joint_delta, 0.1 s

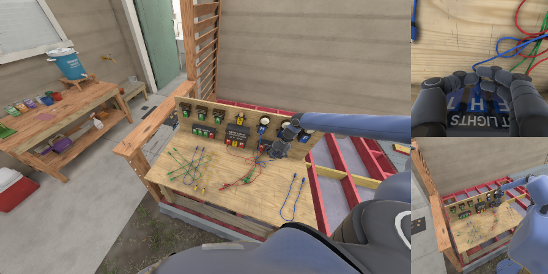R joints 75 74 -105 94 -58 -8 49, 620 -657 67, 5 -1 -100, 51 86 2, 0, tips 0 -12 159, 15 3 159, -15 12 160. Torso joints 915. Camera 134 -28 912, 68 -14 -72, -21 -98 -1

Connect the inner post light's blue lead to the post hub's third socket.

R501497502492499503496500t500514491i500492494m500488494
